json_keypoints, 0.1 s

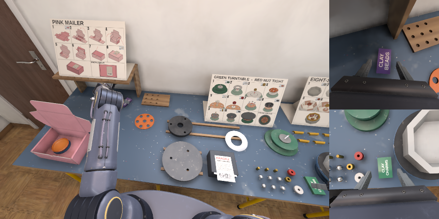R 328 -649 58, 34 3 -94, 10 -100 0, 74. L 703 425 43, 53 -20 -82, -35 -94 0, 71. Base. Head 10 48. Camera 50 12 741, 66 12 -74, 17 -98 0
{"right": {"points": [287.4, -653.3, 170.8, 323.3, -602.6, 57.8, 332.3, -696.4, 57.9]}, "left": {"points": [638.4, 448.5, 141.5, 686.7, 382.5, 42.7, 718.4, 467.3, 43.1]}, "base": [0.0, 0.0, 0.000], "head": [0.174, 0.838]}

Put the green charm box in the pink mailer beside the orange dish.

{"right": {"points": [287.5, -653.2, 170.9, 323.4, -602.5, 57.9, 332.4, -696.3, 58.0]}, "left": {"points": [649.9, 445.7, 124.6, 698.4, 379.8, 25.9, 730.0, 464.6, 26.3]}}
